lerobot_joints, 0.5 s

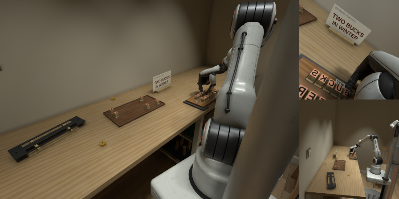R joints 60 26 92 29 64 -111, 482 -454 845, 3 1 -100, 99 14 4, 9, tips 22 45 176, 22 85 177, 9 64 89, -14 61 79, -31 59 72. Torso joints 376. Base. Camera -101 355 1264, 75 -48 -46, -54 -84 -2
{"j1.pos": 60.3, "j2.pos": 26.5, "j3.pos": 92.5, "j4.pos": 28.5, "j5.pos": 64.2, "j6.pos": -110.8, "grip.pos": 6, "thumb_x.pos": 21.5, "thumb_y.pos": 44.8, "thumb_z.pos": 176.1, "index_x.pos": 22.2, "index_y.pos": 85.2, "index_z.pos": 177.4, "middle_x.pos": 9.1, "middle_y.pos": 64.0, "middle_z.pos": 89.3, "ring_x.pos": -14.2, "ring_y.pos": 61.1, "ring_z.pos": 79.3, "little_x.pos": -31.4, "little_y.pos": 59.4, "little_z.pos": 72.2, "t1.pos": 376.0, "forward.pos": 0.0, "left.pos": 0.0, "turn_left.pos": 0.0}

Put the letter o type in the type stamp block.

{"j1.pos": 58.7, "j2.pos": 22.5, "j3.pos": 94.4, "j4.pos": 28.1, "j5.pos": 63.0, "j6.pos": -105.9, "grip.pos": 16, "thumb_x.pos": 21.5, "thumb_y.pos": 35.4, "thumb_z.pos": 176.6, "index_x.pos": 21.1, "index_y.pos": 97.3, "index_z.pos": 177.8, "middle_x.pos": 9.1, "middle_y.pos": 62.1, "middle_z.pos": 101.5, "ring_x.pos": -14.1, "ring_y.pos": 57.1, "ring_z.pos": 88.1, "little_x.pos": -30.3, "little_y.pos": 55.8, "little_z.pos": 80.8, "t1.pos": 376.0, "forward.pos": -0.1, "left.pos": 0.0, "turn_left.pos": 0.0}
